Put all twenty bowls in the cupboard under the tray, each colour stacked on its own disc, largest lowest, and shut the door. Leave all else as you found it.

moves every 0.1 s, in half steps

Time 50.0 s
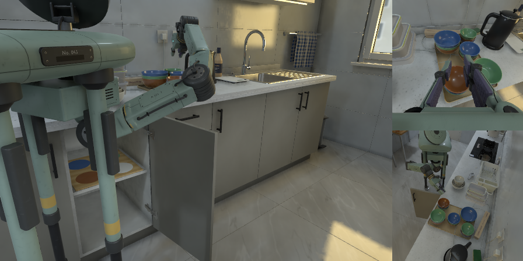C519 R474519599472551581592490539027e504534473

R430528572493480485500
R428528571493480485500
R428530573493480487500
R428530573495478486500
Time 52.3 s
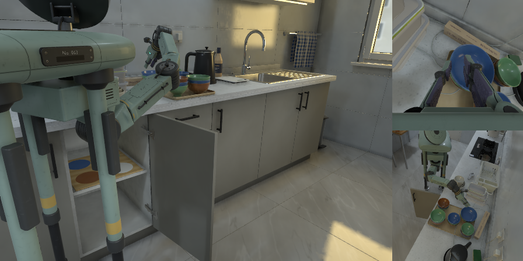C519 R433537641457567561558469575027e473536524

R491506507
R481516512
R473526516
R475530518
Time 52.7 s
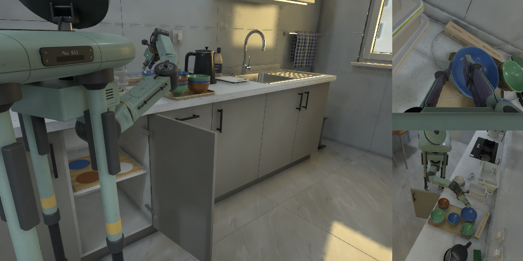C519 R428541644457567560558470575027e471537526

R479534516
R485534509
R488528505
R494524505
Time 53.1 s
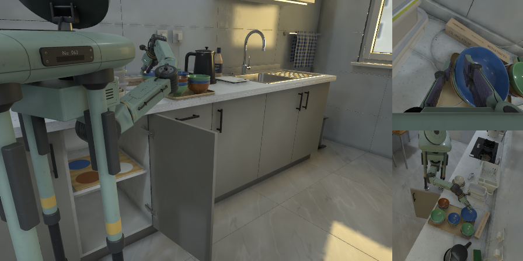C519 R425548646457567561558469575027e471541527

R498514502
R500506500
hold
R500500500500500500473
hold
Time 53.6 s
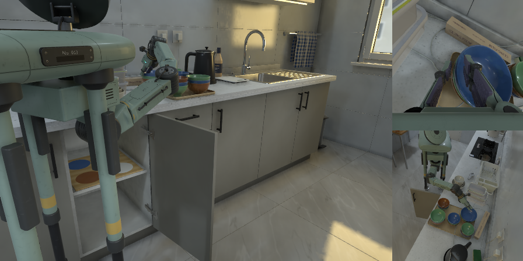C519 R425549646457567561558469575027e472542527

hold
hold
hold
hold
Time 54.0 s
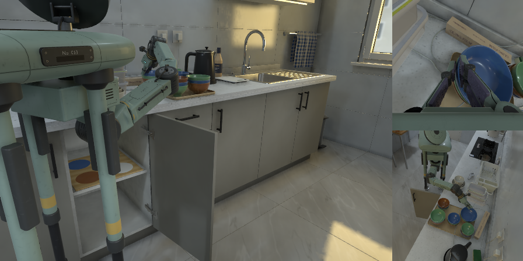C519 R425549646457567560558470575007e472542527

hold
hold
hold
hold
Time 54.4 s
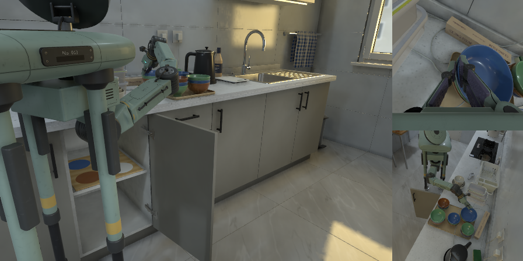C519 R425549646457567561559470575006e472541527

hold
R498496502505500494500
R498494502509500489500
R500490500509500491500
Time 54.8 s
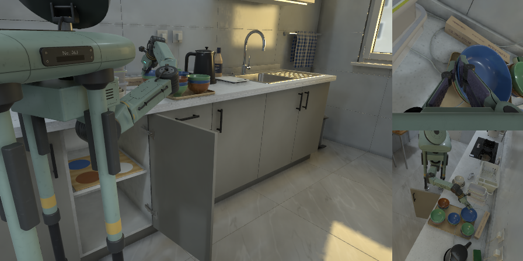C519 R425549646459567562558467574006e472541527

R500488500
R500488500506498497500
hold
hold
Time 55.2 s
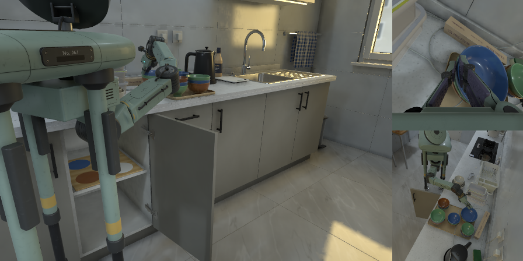C519 R425548646460566563557464574007e472540526

hold
hold
hold
hold
R500494498
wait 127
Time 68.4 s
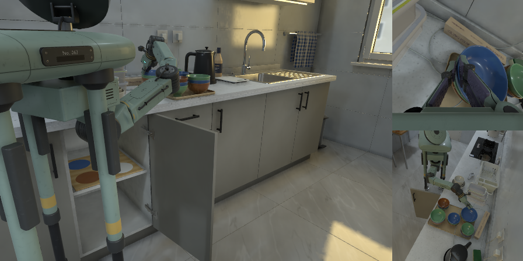C519 R425548646460566563557464574007e473540526

hold
hold
hold
hold
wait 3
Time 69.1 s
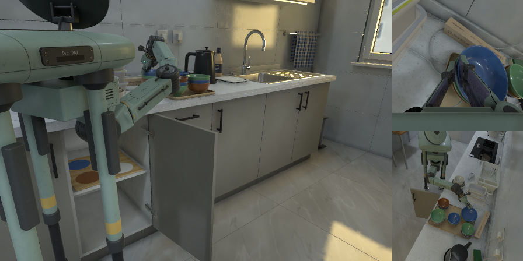C519 R425548646460566564557464574007e473540526

R500492500502500498500
R500486500504500496500
R500484500506500495500
R500486498506500495500
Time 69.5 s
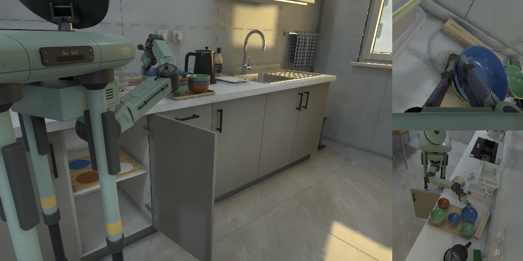C519 R425546646461565565556461573007e472539526

hold
R500494498
hold
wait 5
R501480494504498500500
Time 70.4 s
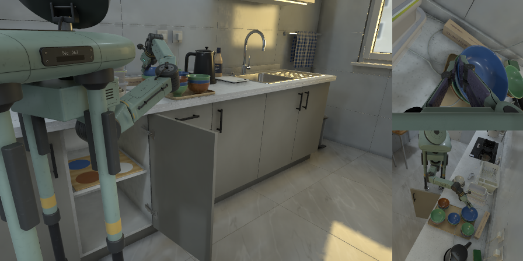C519 R425545646461565565556460573007e472539526

R505462484504496500500
R513450465506492499500
R520454448508490501500
R526464427508488503500
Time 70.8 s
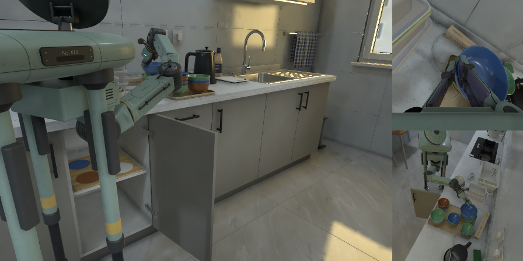C519 R427536639458563565553458574007e477537521

R524476412506484503500
R521488400506484501500
R519496392506484499500
R515500392504486500500
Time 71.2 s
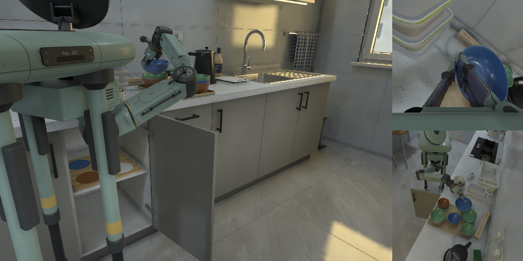C519 R432533618450559563545455577007e493540505

R515504390502486500500
R512506389502486498500
R512508389502488498500
R510508389502488498500
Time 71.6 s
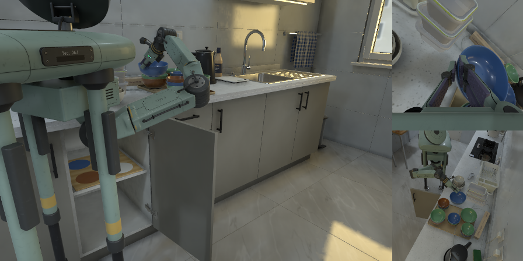C519 R435535595445558560538454580007e504545488

R511510391502486498500
R511512391500486498500
R511514391500486500500
R511516391500488500500
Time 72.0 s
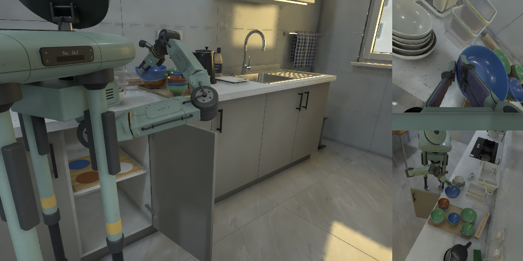C519 R437537571440559555530454583007e510553473

R513518391498488498500
R513520391498486498500
R513522391498486498500
R515526392496486500500e504552429
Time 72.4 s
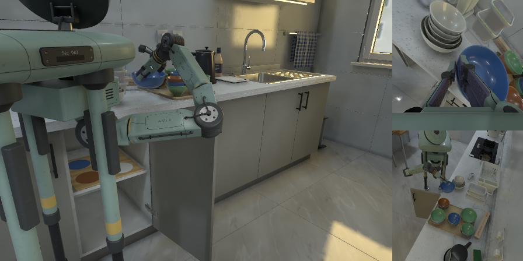C519 R440542548436560548523455586007e513564458

R515528392496486500500
R517530394494486501500
R519534396494486501500
R521538400492486503500
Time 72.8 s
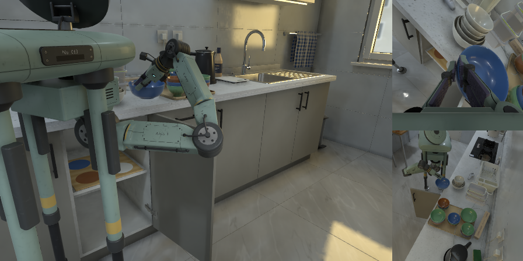C519 R443549525432561539515459590007e512576443

R526542401491486507500
R530548411487486509500e477576446
R532554427485488511500e474574454
R528560447485490515500e471578466
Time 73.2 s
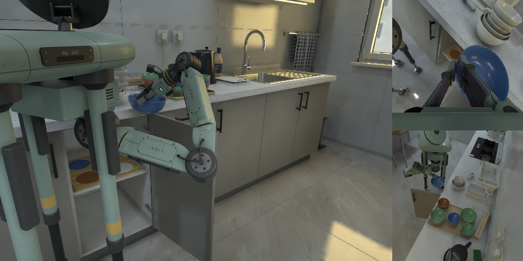C519 R450559506424560527509469595006e507592432

R521568466487494517500e466582477
R511582485489498517500e456596484
R498592500493500515500e449598490
R483600510497502512500e441602495
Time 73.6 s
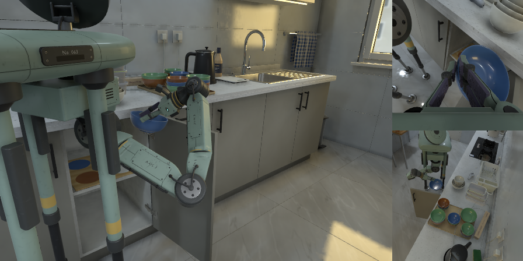C519 R452577502417551520511478597006e498612428

R473600518499502510500e438594497
R462596525501502508500e443568487
R455588532501502506500e447554491
R445582537e448556506
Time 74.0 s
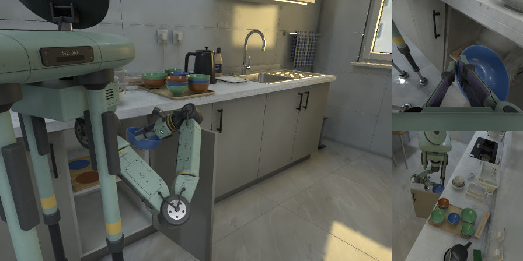C519 R444598507413545521513481597006e485629427

R440576543500500502500
R434568546500498500500
R428562550498496498500
R426554553498496496500
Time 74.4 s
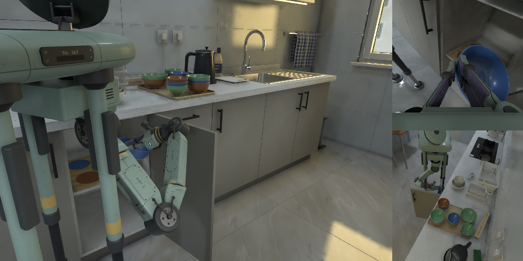C519 R431612516413545519513482598006e476639433

R424550555500496496500
R422546555500494496500
R419544557497494494500
R419540557497494494500
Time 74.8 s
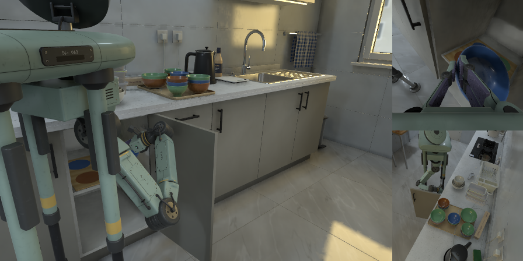C519 R412625529414549513506485599006e476643445

R421536557499494494500e492514573
R419536557502494496500e485514578
R415536560504494496500e485510580
R415534558504494496500e485506580
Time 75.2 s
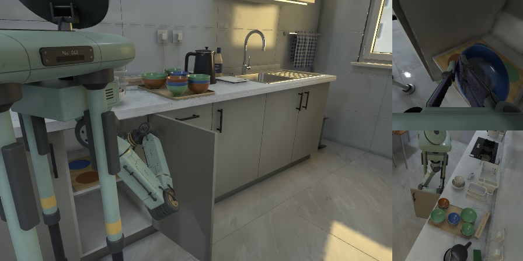C519 R394633542415552507500486599006e474645463

R416530555506496495500e479502576
R412530556508496495500e475500576
R410530554510496495500e472498573
R410528550514498495500e470498567
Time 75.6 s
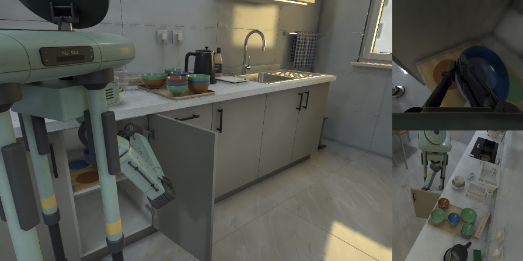C519 R375641553417556505494483598006e469645480

R406524548517502492500e465498563
R405520540519506490500
R402516533519510488500
R410512522519516486500
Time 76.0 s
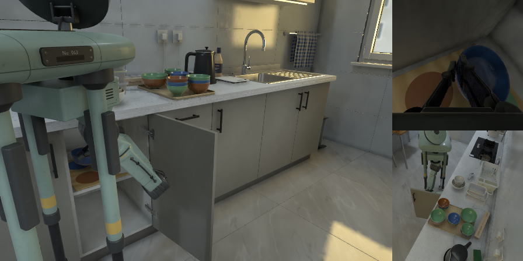C519 R353646561422561514495472596006e461644494

R421510513519518486500
R436510508517516488500
R450512504515514491500
R470516505510510495500
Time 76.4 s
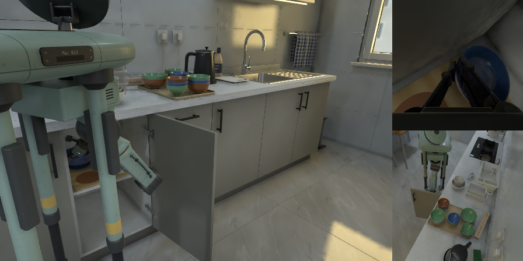C519 R339650563431566530503462592006e452644501

R486518503506506499500e483514485
R496510502
hold
hold
hold
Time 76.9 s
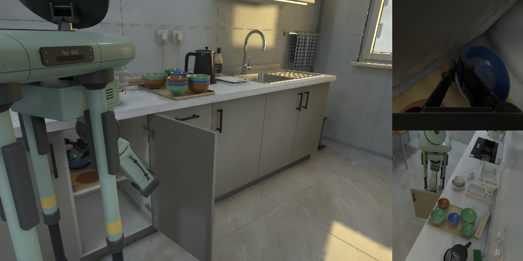C519 R337653563432566533505460592006e450646499

hold
R502498502
hold
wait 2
R500500500502500500519
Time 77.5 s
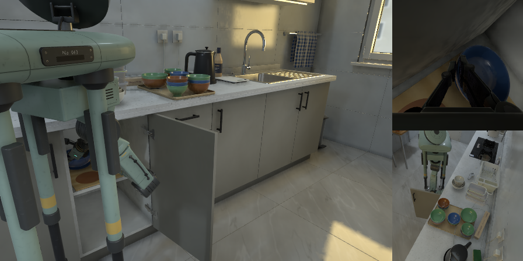C519 R337653563432566533505460592006e450646499

hold
hold
hold
hold
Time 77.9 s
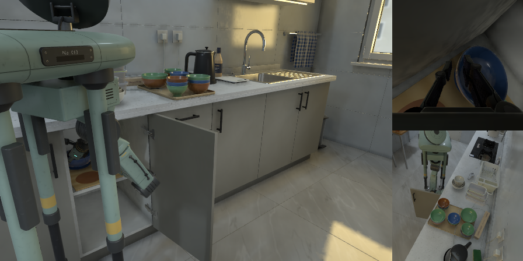C519 R337653563432566533505459591026e450646499

hold
R500490500500500502500
R502476500501498506500
R508464497501492510500
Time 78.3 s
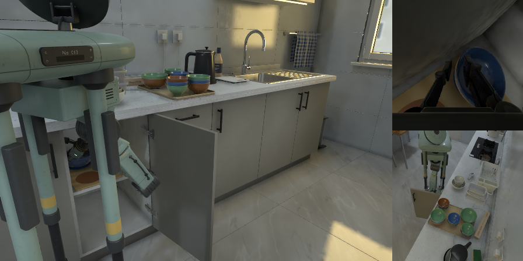C519 R337650563431564533506459591025e451646499

R518458494503486514500
R537458487503482516500
R558464479504478518500
R576470471502476518500e557500443
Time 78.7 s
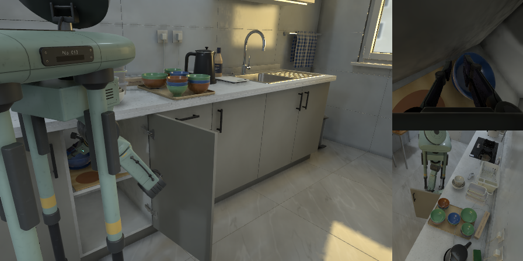C519 R343643561422556526500458591025e459645494

R589474464499478516500
R597474457497480516500
R597476457495484514500
R597476457493488513500e538496426
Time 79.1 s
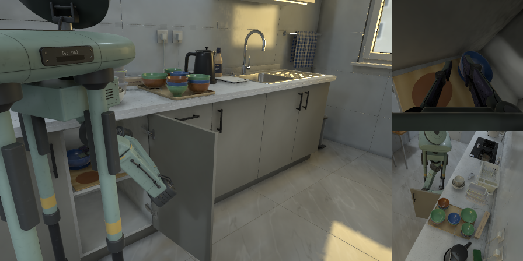C519 R365636552412545514492457590025e471644479

R598476453493492513500e531498419
R596474451493496513500e527496415
R592472454493500513500e521492416
R592470452493502515500e514490412
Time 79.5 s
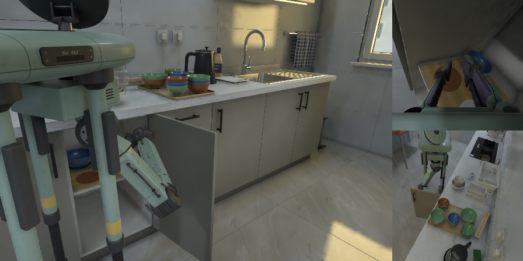C519 R386630543407536511495461592025e476643460

R592470450495504514500e508490411
R592468452495506514500e503490413
R592464452495510514500e497486414
R590458454495512512500e493484420
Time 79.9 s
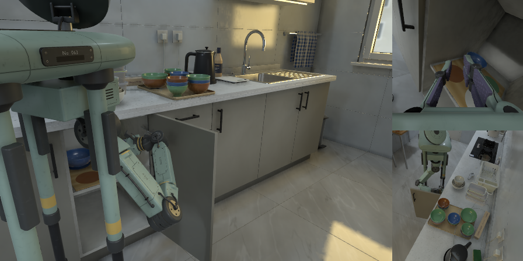C519 R406623532405526516505463593026e477641440

R589454456497512510500e492482430
R589448458497514508500e497480438
R583442465496516504500
R580434471496516500500
